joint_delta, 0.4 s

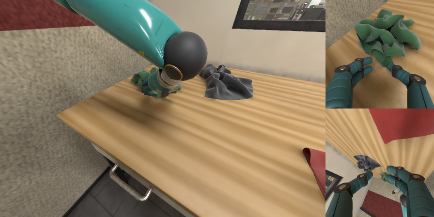R joints 21 28 20 133 63 -106 -135, 404 -242 994, 50 50 -71, -86 35 -37, 30, tips 0 -24 145, 12 23 146, -12 23 146. L joints 80 42 -97 106 -140 98 31, 484 224 840, 50 53 -68, 57 -80 -21, 31, tips 0 24 145, 12 -24 146, -12 -24 147. Torso joints 486. Base. Head 28 40. Camera 183 40 1053, 68 36 -64, 47 -88 0

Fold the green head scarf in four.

Rt500500500i500500500m500500500 L491498492474490479489501t500500500i500500500m500500500 B500500500
